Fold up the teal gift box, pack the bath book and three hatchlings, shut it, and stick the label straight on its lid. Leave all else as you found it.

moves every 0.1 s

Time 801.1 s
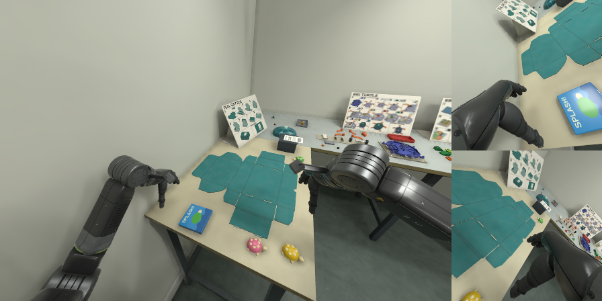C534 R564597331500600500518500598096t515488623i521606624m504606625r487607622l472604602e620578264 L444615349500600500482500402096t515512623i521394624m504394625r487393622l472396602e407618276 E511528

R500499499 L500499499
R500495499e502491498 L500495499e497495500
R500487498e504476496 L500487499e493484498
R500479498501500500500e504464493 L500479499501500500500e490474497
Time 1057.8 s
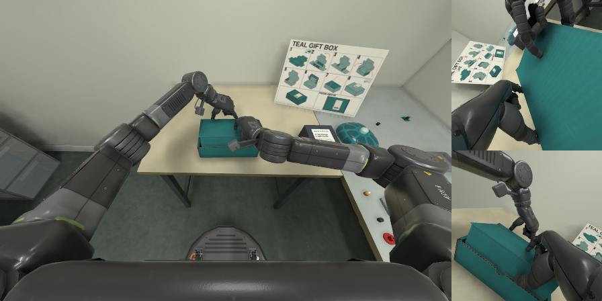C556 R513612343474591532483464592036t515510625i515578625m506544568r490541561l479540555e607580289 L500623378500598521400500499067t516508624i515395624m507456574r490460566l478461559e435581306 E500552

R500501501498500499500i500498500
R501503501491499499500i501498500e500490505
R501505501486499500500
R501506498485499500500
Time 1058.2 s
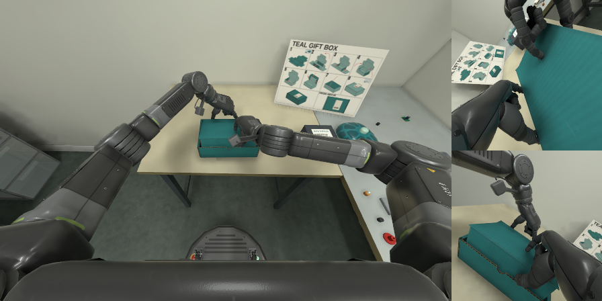C556 R513613343474594522483473595035t515511625i516578625m506544568r490541560l479540555e607577291 L500623378500598521400500499067t516507624i515395624m507456574r490460566l478461559e435581306 E500552

R500507495488499500500t500504499i499500500m500500501r500500501
R500508494492499500500l500500501
R500508493494500499500i500498500m500500502r500500502 Lt500502500i501500500
R500507494m500500502l500500501 Lt499504500i501501500
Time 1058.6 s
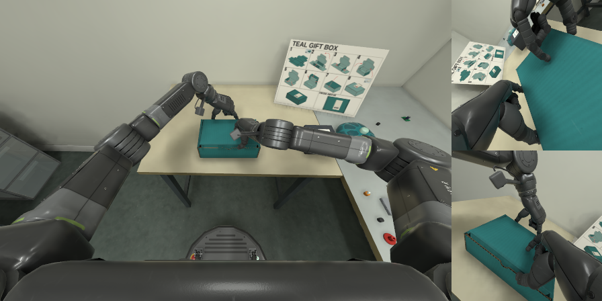C556 R513616341474596510482485597033t515514624i515580625m506544569r490541561l479540555e607576291 L501623377500598520400500499068t516508624i516394624m507456574r490460566l478461559e435581306 E500552

R499507495498500500500i500498500m500500502r500500502l500500502
R499508496t500499500i500501500m500500505r500499504l500499504 Lt500502500i499500500
R500504496t500498501l501499503 L499498500t500501500
R501495497r500500502l500500502 L499496504
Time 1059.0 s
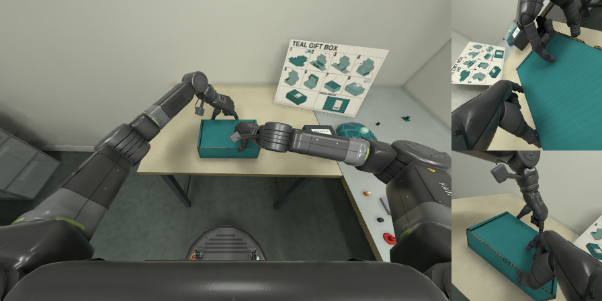C556 R513618340474596509482486597035t515513624i515582625m506544574r490540565l479539559e607578290 L501623377500598520400500499072t515512623i516395624m507456574r490460566l478461559e434581306 E500552

R503484499500499499500r500500501e504487502 L498492508500499500500
R508475501500497499500i500499500 L496488511
R516474502501494499500 L491484510501498500500
R527479504501488499500 L484477506i500499500
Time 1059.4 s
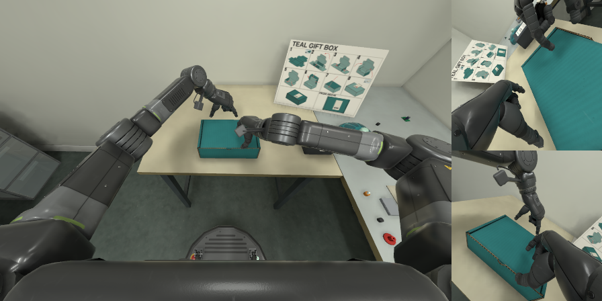C556 R517611340475597508478486596035t515512625i515581625m506544574r490540566l478539560e611572289 L499619381499598521400500498072t515512623i515395624m507456574r490460566l478461559e437577308 E500552

R535484506502484499500 L478470502
R539485508502482499500 L474466500e481483503
R539486508503482498500 L475466500
R538485508503482498500 L474467501
